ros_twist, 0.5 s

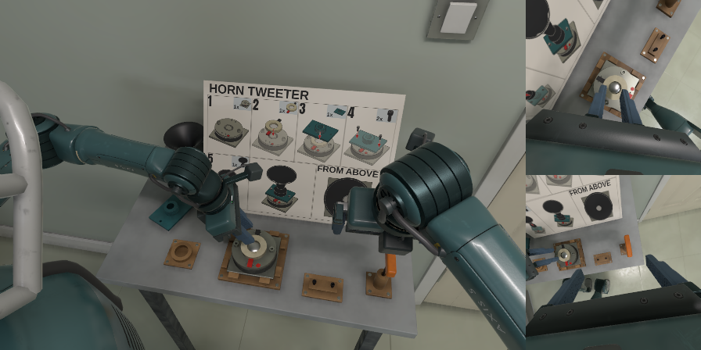R 397 -292 259, 36 8 -93, 25 -97 1, 110. L 413 -56 97, 20 -33 -93, -87 -50 -1, 25. Base. Camera 72 -273 709, 60 30 -74, 40 -91 -5

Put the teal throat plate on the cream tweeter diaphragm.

right_twist: {linear: {x: 0.000, y: 0.000, z: 0.000}, angular: {x: 0.00, y: 0.00, z: 0.00}}
right_gripper: {position: 0.110}
left_twist: {linear: {x: 0.018, y: 0.135, z: -0.015}, angular: {x: 0.05, y: 0.05, z: 0.64}}
left_gripper: {position: 0.054}
cmd_vel: {linear: {x: 0.000, y: 0.000}, angular: {z: 0.000}}
